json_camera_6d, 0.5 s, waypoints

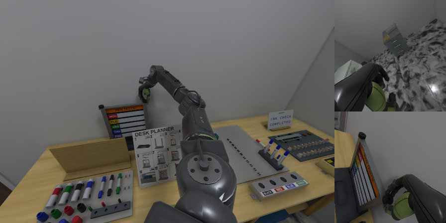R -145 -75 797, 1 85 52, -80 -30 51, 21, tips 13 30 124, 24 65 125, 7 66 125, -10 40 61, -21 40 55. L -684 492 -178, 3 85 53, 90 -25 35, 19, tips 17 -23 106, 17 -71 108, 6 -44 74, -10 -40 66, -21 -39 60. Base. Head -66 31. Camera 680, 0 -85 -52
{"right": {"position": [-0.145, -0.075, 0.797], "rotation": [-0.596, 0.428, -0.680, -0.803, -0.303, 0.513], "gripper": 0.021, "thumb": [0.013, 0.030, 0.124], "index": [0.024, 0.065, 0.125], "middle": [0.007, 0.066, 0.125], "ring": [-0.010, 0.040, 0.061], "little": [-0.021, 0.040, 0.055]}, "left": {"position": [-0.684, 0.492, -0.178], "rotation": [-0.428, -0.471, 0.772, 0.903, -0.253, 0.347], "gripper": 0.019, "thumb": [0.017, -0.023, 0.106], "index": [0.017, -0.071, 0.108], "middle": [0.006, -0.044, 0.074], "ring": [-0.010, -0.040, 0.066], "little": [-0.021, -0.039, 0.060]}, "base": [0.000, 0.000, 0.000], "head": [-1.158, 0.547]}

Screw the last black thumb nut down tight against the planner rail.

{"right": {"position": [-0.145, -0.074, 0.796], "rotation": [-1.000, 0.024, -0.004, -0.016, -0.521, 0.854], "gripper": 0.007, "thumb": [0.017, 0.050, 0.117], "index": [0.022, 0.055, 0.122], "middle": [0.006, 0.055, 0.121], "ring": [-0.010, 0.041, 0.057], "little": [-0.021, 0.041, 0.052]}, "left": {"position": [-0.684, 0.493, -0.179], "rotation": [-0.428, -0.471, 0.771, 0.903, -0.253, 0.346], "gripper": 0.020, "thumb": [0.017, -0.023, 0.106], "index": [0.017, -0.071, 0.108], "middle": [0.006, -0.044, 0.073], "ring": [-0.010, -0.041, 0.065], "little": [-0.021, -0.039, 0.060]}, "base": [0.000, 0.000, 0.000], "head": [-1.155, 0.547]}
